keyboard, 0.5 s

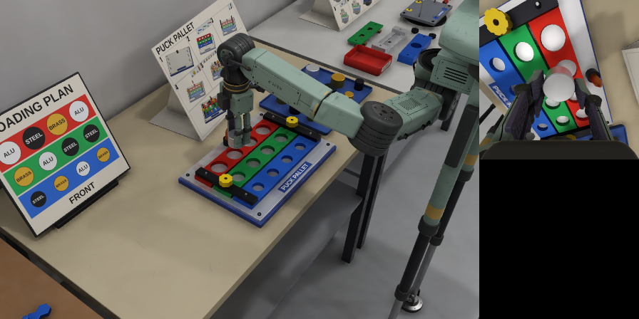R 3 869 1092, 1 100 0, -50 0 87, 44. Base. Camera 985, 1 66 75, 100 -1 0

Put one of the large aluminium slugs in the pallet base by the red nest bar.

> a39 f37 s35 q5 x10
